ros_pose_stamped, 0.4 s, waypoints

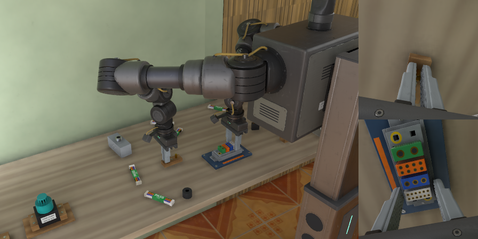R 315 41 50, 0 0 -100, 99 -11 0, 44. L 423 292 31, 0 0 -100, 99 -11 0, 8. Base. Camera -515 884 858, 70 -50 -51, -59 -81 -3
right_pose: {position: {x: 0.3147, y: 0.0408, z: 0.0503}, orientation: {x: 0.745, y: 0.667, z: 0.000, w: 0.001}}
right_gripper: {position: 0.0439}
left_pose: {position: {x: 0.4235, y: 0.2921, z: 0.0308}, orientation: {x: -0.744, y: -0.668, z: -0.001, w: 0.001}}
left_gripper: {position: 0.0079}
base: {forward: 0.0000, left: 0.0000, turn_left: 0.000}

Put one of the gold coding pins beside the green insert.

right_pose: {position: {x: 0.3169, y: 0.0352, z: 0.0741}, orientation: {x: 0.745, y: 0.667, z: 0.000, w: 0.000}}
left_pose: {position: {x: 0.4205, y: 0.2866, z: 0.0600}, orientation: {x: -0.744, y: -0.668, z: -0.001, w: 0.000}}
left_gripper: {position: 0.0000}
